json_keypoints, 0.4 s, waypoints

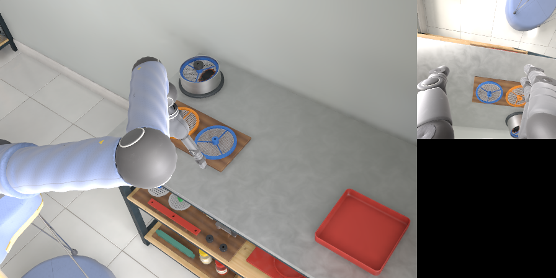R 491 -487 215, 1 0 -100, 0 100 0, 152, tips 0 -92 177, 15 90 178, -15 90 178. Base. Camera -229 -1259 1458, 49 44 -75, 55 -83 -12
{"arm": {"points": [490.1, -487.3, 335.1, 490.7, -573.0, 214.8, 490.7, -400.7, 215.4], "thumb": [0.0, -91.8, 176.7], "index": [15.2, 90.1, 178.2], "middle": [-15.2, 90.1, 178.2]}, "base": [0.0, 0.0, 0.000]}

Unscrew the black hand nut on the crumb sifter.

{"arm": {"points": [499.1, -487.2, 331.9, 498.5, -573.1, 211.7, 498.5, -400.8, 212.1]}, "base": [64.7, -5.9, 0.162]}
